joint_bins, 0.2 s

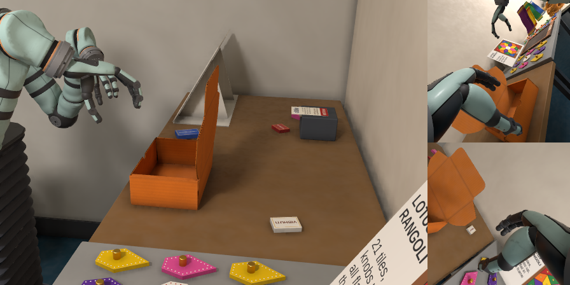R joints 55 31 15 107 81 -121 34, 597 -276 284, 34 6 -94, 86 39 33, 60, tips 13 3 104, 18 76 105, 3 76 105. L joints 33 14 -6 139 73 -109 35, 445 71 192, 32 -32 -89, -63 63 -45, 74, tips 12 4 104, 18 -82 105, 3 -82 105. Torso joints 195. Base. Camera 877 -1057 556, -12 92 -38, 99 14 2

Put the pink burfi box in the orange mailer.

143 128 125 118 109 123 150 218 128 126 128 128 130 128 128 130 128 128 128 128 128 128 128 128 235 128 128 128 128 128 128 128 128 128 128 128 128 128
